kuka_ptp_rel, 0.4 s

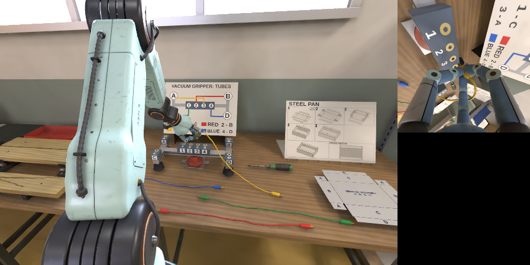R joints -10 30 109 -80 32 120, 596 -22 162, 52 -42 -74, 56 -48 67, 8, tips 0 -9 144, 12 4 145, -12 5 145. Torso joints 316. Base. Camera -146 -159 578, 87 14 -47, 14 -99 -3

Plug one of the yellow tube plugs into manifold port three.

PTP_REL {A1 -0.18, A2 0.36, A3 -0.15, A4 -0.78, A5 0.44, A6 0.45}
GRIP(0.0)
